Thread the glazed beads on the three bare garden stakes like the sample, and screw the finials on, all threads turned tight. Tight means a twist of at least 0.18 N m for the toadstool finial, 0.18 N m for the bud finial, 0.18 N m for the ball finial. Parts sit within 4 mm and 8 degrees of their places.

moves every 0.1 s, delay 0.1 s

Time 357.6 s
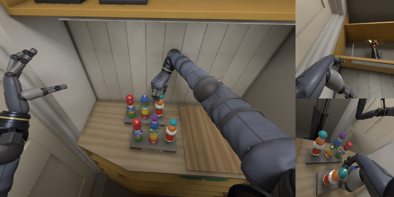C548 R518640377500600500432500426039t515519625i523573626m506574626r490540566l479539559e549579324 L427563328549503587548582470096t515512623i521394624m504394625r487393622l472396602e397625215

R500500500500503500500t500501500i500499500m500495500r500500501l500500501
R500500500500507500500
R500501501500519500500m500498500r500500501l500500501
R501501500500529500500t500506499i500498500m500500499r500500499l500500499
R502501500500535500500t501511498i500495499m500499499r500500497l500500498
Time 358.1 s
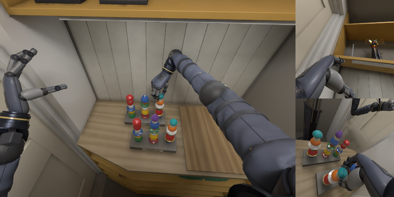C548 R518640378500600500421500439033t515522625i524571626m506568626r490540567l479539560e558585322 L427563328549503587548582470096t515512623i521394624m504394625r487393622l472396602e398625215

R502501500500542500500t502513497i499494498m500496498l501500497e549527477
R501501499501548500500r500500497
R501500499501550500500t503512497i499492498m500494498r500500497l501501497
R500499499500544501500i499492499
R500499499500525502500t503511498r500500497l500500498
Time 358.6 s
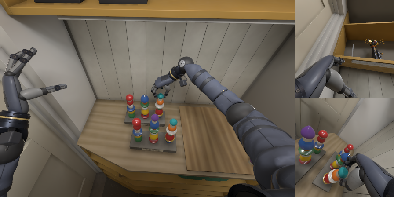C548 R518640378501600500401501515029t514525624i524570625m506569625r491540562l479539556e582598310 L427562328549503587548582470096t515512623i521394624m504394625r487393622l472396602e397625215

R499499500501508501500r500500497l500500498
hold
Rt503510498i499494499m500496499r499501497l500501498
R500500499500500500500t503509498i499495499m500497499l500501498
Rt504510498
R500500500500510500500t504515497i499492498m500494498r500502499l500501499
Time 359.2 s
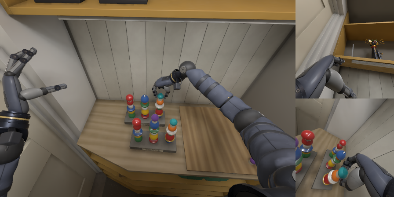C548 R518640378500600500407500537030t514524624i524570626m506568625r490541558l479541552e586601306 L427562328549503587548582470096t515512623i521394624m504394625r487393622l472396602e397625215

R500501500500523500500t504517496i499490498m500493498
R500501499500530500500t503518496
R500501499500531500500t503519495m500493498r500501499
R499501500500522500500t504521494i498489497m500492497
R499501500500510500500t505523493i498487496m499490496
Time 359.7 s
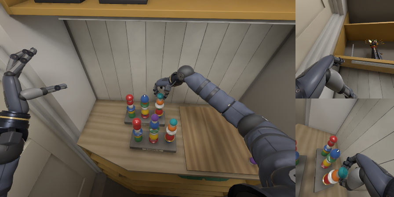C548 R519640378500600500429500571029t514525624i524569626m506568625r490543557l478542551e589603303 L427562328549503587548582470096t515512623i521394624m504394625r487393622l472396602e397625215

Rt505524493
hold
Rm500491497
R499501500500509500500
R499501500500523500500
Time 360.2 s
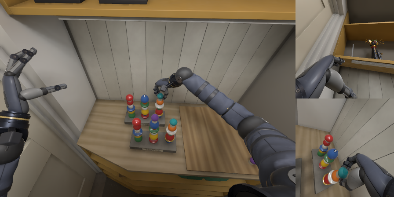C548 R519640378500600500436500577028t514525624i524569625m505567625r490543556l478542551e589604302 L427562328549503587548582470096t515512623i521394624m504394625r487393622l472396602e397625215

R499501500500530500500
R499501500500532500500
R499500500500523500500
R499500500500510499500
hold
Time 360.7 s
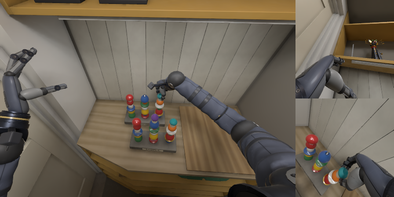C547 R519640377499600500477500597028t513525624i524569625m506567625r490543556l478542551e584609301 L427562328549503587548582470096t515512623i521394624m504394625r487393622l472396602e397625215

Rt508524493
hold
R500501501500510500500
R499501500500523500500
R499500500500521500500
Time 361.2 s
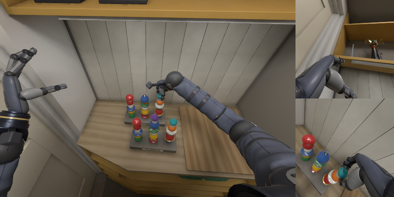C548 R519640377500600500484500599028t514525624i524569625m506567625r490543556l478542551e582609301 L427562328549503587548582470096t515512623i521394624m504394625r487393622l472396602e397625215

hold
hold
R499500501501501500500
hold
hold
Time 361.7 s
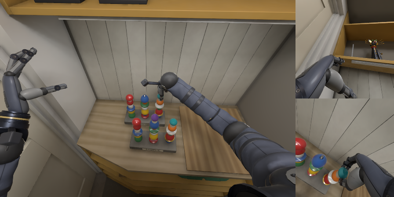C547 R519640377500600500503500600028t514525624i524569625m506567625r490543556l478542551e578611302 L427562328549503587548582470096t515512623i521394624m504394625r487393622l472396602e397625215

R499501501500514500500
R499500500500525500500
R499500501500519500500
Rt509524493
hold
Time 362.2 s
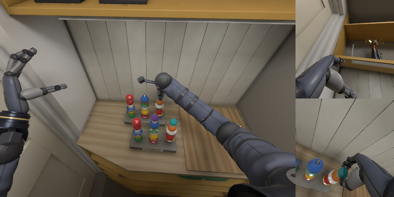C548 R519640377500600500526500597028t513525624i524568625m506567625r490543556l478542551e572613302 L427562328549503587548582470096t515512623i521394624m504394625r487393622l472396602e397625215

hold
R500500501500514500500
R499500501500526500500e477500506
R499500501500519499500
Rt510525492
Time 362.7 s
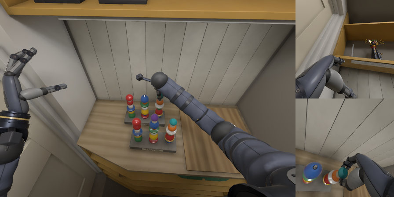C547 R518640377499600500544501590028t513525624i524568625m506567625r490543556l478542551e567613304 L427562328549503587548582470096t515512623i521394624m504394625r487393622l472396602e397625215

R500500501500502500500
hold
R500500501500503500500t512524493
R499500501500515500500
R499500501501525500500
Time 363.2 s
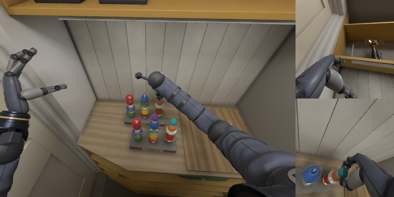C547 R518641377500600500550500587028t513525624i524569625m506567625r490543556l478542551e565613304 L427562328549503587548582470096t515512623i521394624m504394625r487393622l472396602e397625215

R499500501501518499500
R499500501500507499500
Rt513525492i497487497
hold
Rt510519495i498490498m500493498
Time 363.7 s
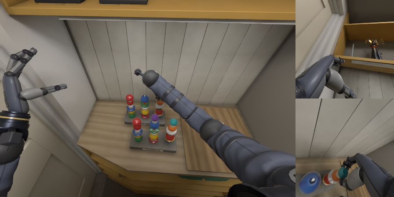C547 R518641377500600500568500573028t513525624i524569625m506567625r490543556l478542551e559613305 L427562328549503587548582470096t515512623i521394624m504394625r487393622l472396602e397625215

R500500501500500500500t503506499i500497499m500498499
R500500502500496500500t500499500i500501500m500501500
R500499502500480500500t500498500i500502500m500502500
R500499501500463500500t501497500i500503500m500503500
R501499501500456500500t501497500i500504500m500504500e544495493
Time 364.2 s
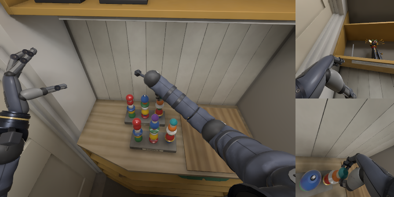C548 R519640377500600500551500586033t513522625i524571626m506569625r490543556l478542551e567613303 L427562328549503587548582470096t515512623i521394624m504394625r487393622l472396602e398625215

R502499501500454501500t501495500i500504500m500506500r500498503l500499501
R501499500500454501500t501496500m500504500r500498506l501498506
R500499500500454500500t501498500r500500505
R500499500500454500500t501500500r500499503l500499503
R500500501500454501500t501501500i499500500r500500502l500500502
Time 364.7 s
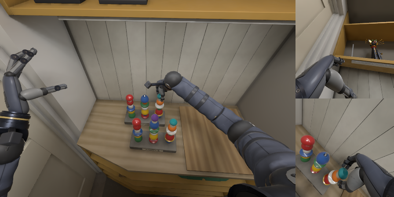C548 R518640377501600500475500597043t514517625i524575626m506575625r490541561l479540556e583608302 L427562328549503587548582470096t515512623i521394624m504394625r487393622l472396602e397625215

R501500501500454501500r500500502l500500502
R501499501500454501500r500500502
R501500501499454501500r500500502l500500502
R500500501499454501500
R499499500500454501500r500500502
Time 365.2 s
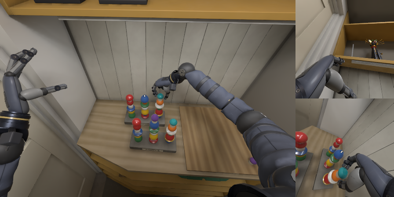C548 R518640378501600500410501543042t515518624i523575626m506575625r490541564l478539559e587600306 L427562328549503587548582470096t515512623i521394624m504394625r487393622l472396602e397625215

R498499500500457500500r500499501
R499499500501473500500
hold
R501500499500499500500
R501500499
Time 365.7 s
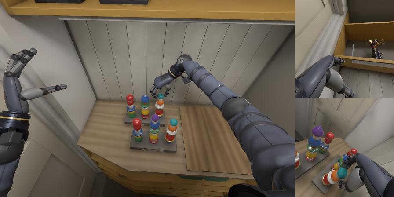C548 R518640378500600500401500485042t515518624i523575626m506575625r490540566l478539560e576595314 L427563328549503587548582470096t515512623i521394624m504394625r487393622l472396602e398625215

Rt500505500i500496500m501496500
R500501500500501500500t500512500i500488500m501488500
R499500500500502500500t500506499i500497499m500497499l501500499
R500500500500503500500t501513497i499494498m499495498r500500498l501500498
R501500500500503500500t502522493i499492497m499493496r500500497l501500497
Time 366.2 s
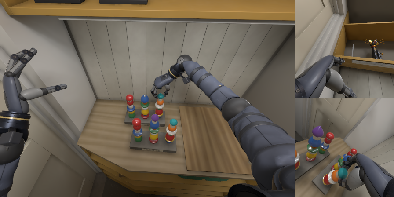C548 R518640378500600500401500486032t515522625i524569626m507569626r490540566l479539559e576595314 L427562328549503587548582470096t515512623i521394624m504394625r487393622l472396602e397625215

R500500500500503500500t502523493i499490497m500492497
R499500500500504500500t503522494i499488498m500491498r500500497l500500497
R499501500500504500500t503521494m500491497r500500497
R499502500500505500500l500500498
R500502500500510500500i498489497r500500497l501501498
